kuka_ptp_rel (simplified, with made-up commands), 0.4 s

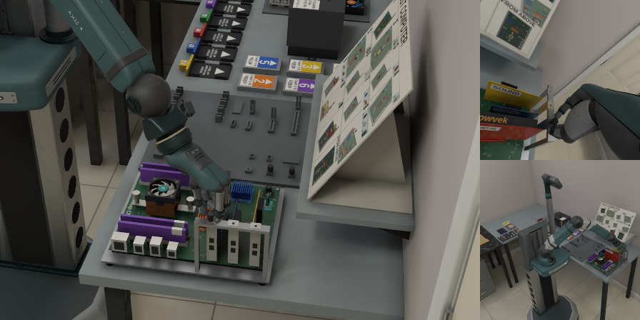R joints -61 44 86 10 0, 376 603 151, 2 4 -100, 48 87 5, 8, tips 16 31 124, 16 61 126, 7 45 70. Torso joints 624. Base. Camera 1377 802 1040, -79 -12 -60, -16 99 2

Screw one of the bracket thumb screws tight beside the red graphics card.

GRIP(0.0)
SET_thumb({thumb_x -6.7, thumb_y 8.9, thumb_z -0.6})
SET_index({index_x 7.3, index_y -8.6, index_z -1.1})
